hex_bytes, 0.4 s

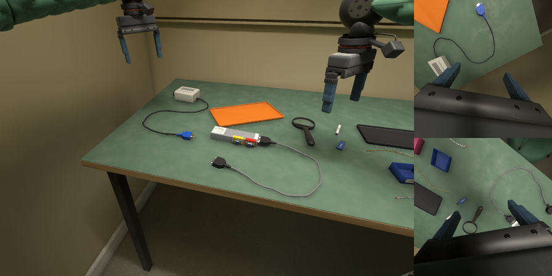R 346 229 496, 9 99 -8, -86 4 -50, 107. L -213 175 740, 8 100 -6, -85 4 -52, 97. Camera 1222, 0 57 82, 100 0 0

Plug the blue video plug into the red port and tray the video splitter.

6109828AE88C92F6C212A82486F8F187890366A2E9
